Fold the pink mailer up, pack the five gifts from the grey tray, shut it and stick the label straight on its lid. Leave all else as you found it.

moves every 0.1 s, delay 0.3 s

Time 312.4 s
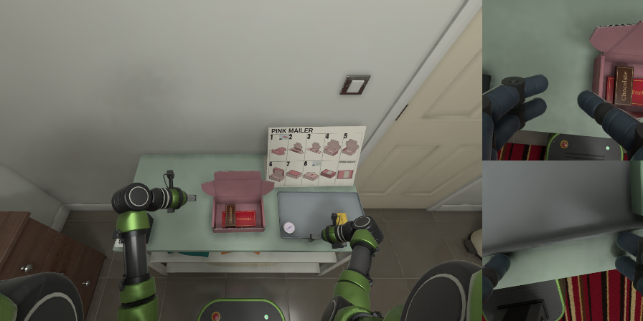C555 R588746318500600508599501489092t500445645i512554646m488554646e561657241 L450686339499590544600500502026t500522645i512479646m488479647e449657227 E500554

R500472498
R500486498502500500500
hold
hold
hold
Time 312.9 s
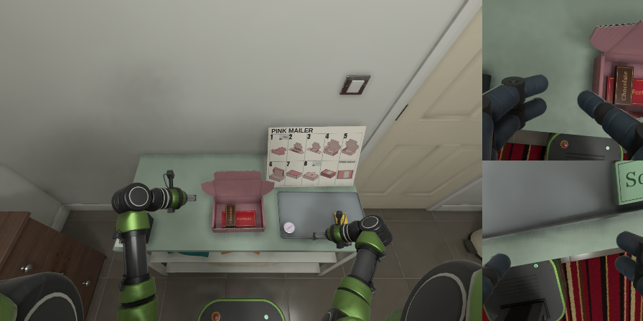C555 R588733317500599513599502489092t500445645i512554646m488554646e556657236 L450686339499590544600500502026t500522645i512479646m488479647e449657228 E500554

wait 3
R499500499
hold
hold
R500501498
hold
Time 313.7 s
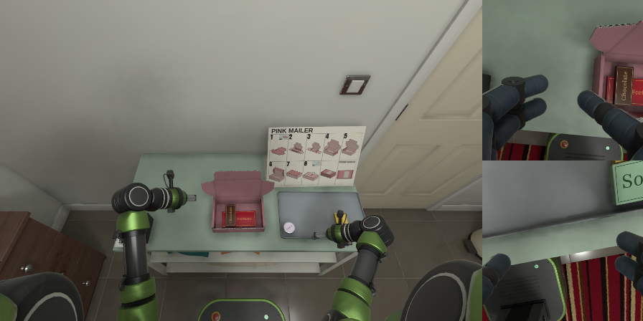C555 R588732317500599514599502489092t500445645i512554646m488554646e556657235 L450686339499590544600500502026t500522645i512479646m488479647e449657227 E500554

hold
Rt500499500i500502500m500501500
Rt500494501i500506501m500506501
Rt500488501i500512501m500512501
Rt500483500i500516500m500515500
Rt500488500m500512500
Rt500492499i500508499m500509499
hold
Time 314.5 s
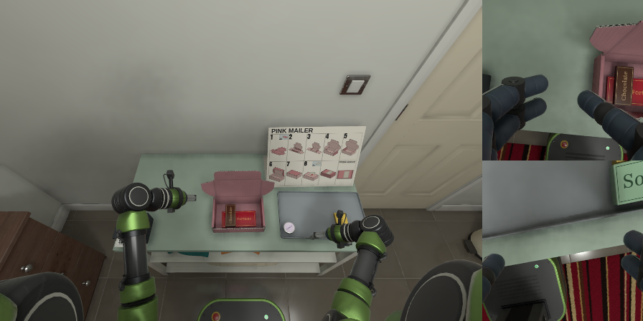C555 R588732317500599514599502489110t500436646i512563647m488563647e556657235 L450686339499590544600500502026t500522645i512479646m488479647e449657227 E500554

Rt500498500i500502500m500502500
hold
R509500506t500509500i500490500m500491500
R526500520t500512500i500487500m500487500
R541501535t500511500i500488500
R550502544501498499500t500510499i500489499m500489499
R550505547502496499500t500511500i500488500m500489500
